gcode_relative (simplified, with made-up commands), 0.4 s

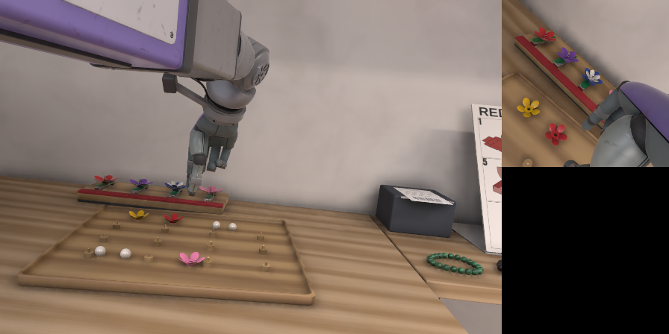R 699 2 82, -11 13 -99, 92 39 -5, 22, tips 15 19 122, 15 76 123, 7 36 87, -9 31 78, -18 32 70. Base. Camera 77 -215 225, 97 18 -16, 20 -98 9

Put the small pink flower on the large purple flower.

G91 G1 X-53.2 Y-31.7 Z-0.1 A3.5 B1.6 C6.9 S22.2
